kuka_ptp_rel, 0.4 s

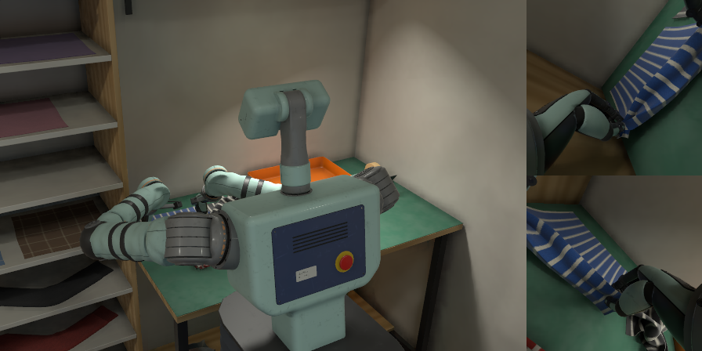R joints 66 16 -43 68 46 -90 80, 645 -29 41, 0 0 -100, 100 -4 0, 0, tips 14 38 102, 18 49 105, 4 50 104. L joints 67 42 -58 84 58 -83 82, 644 167 53, 3 9 -100, -100 -3 -3, 0, tips 14 -35 103, 18 -46 105, 3 -43 104. Torso joints 196. Base. Camera -886 624 1013, 78 -44 -44, -48 -87 2

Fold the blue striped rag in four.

R: PTP_REL {A1 -0.04, A2 1.56, A3 1.68, A4 5.69, A5 0.85, A6 -4.64, A7 1.35}
L: PTP_REL {A1 0.58, A2 1.58, A3 1.17, A4 3.23, A5 1.04, A6 -1.85, A7 0.91}
